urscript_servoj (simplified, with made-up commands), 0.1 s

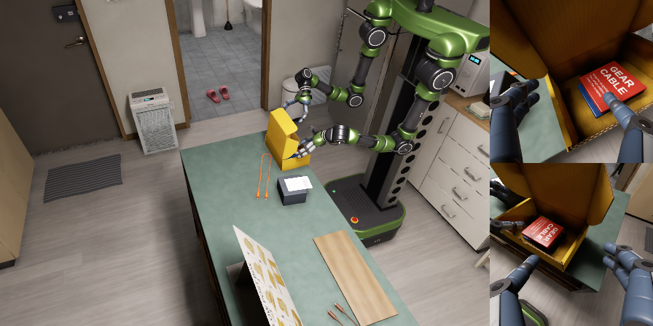R joints 16 -2 124 61 -109 45, 524 -178 980, 71 35 -61, 54 -83 15, 95, tips 0 -57 145, 12 55 146, -12 56 146. L joints -10 -1 114 42 -80 51, 584 45 936, 79 -23 -56, -44 -86 -27, 96, tips 0 57 145, 12 -56 147, -12 -56 147. Torso joints 613. Base. Camera 1232 1171 2064, -22 -69 -69, -95 32 -2
right: servoj([0.2843, -0.0378, 2.1635, 1.0627, -1.8991, 0.7937])
right: rq_move(62)
right: set_thumb([0.000, -0.057, 0.145])
right: set_index([0.012, 0.055, 0.146])
right: set_middle([-0.012, 0.056, 0.146])
left: servoj([-0.1763, -0.0131, 1.9958, 0.7339, -1.4015, 0.8916])
left: rq_move(61)
left: set_thumb([0.000, 0.057, 0.145])
left: set_index([0.012, -0.056, 0.147])
left: set_middle([-0.012, -0.056, 0.147])
set_torso([0.613])
set_base([0.000, 0.000, 0.0000])

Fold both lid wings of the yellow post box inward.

right: servoj([0.2887, -0.0297, 2.1599, 1.0785, -1.9038, 0.8145])
right: rq_move(61)
right: set_index([0.012, 0.056, 0.146])
right: set_middle([-0.012, 0.055, 0.147])
left: servoj([-0.1667, -0.0119, 2.0073, 0.7497, -1.4174, 0.9082])
left: rq_move(62)
left: set_index([0.012, -0.055, 0.147])
set_base([0.000, 0.000, -0.0004])
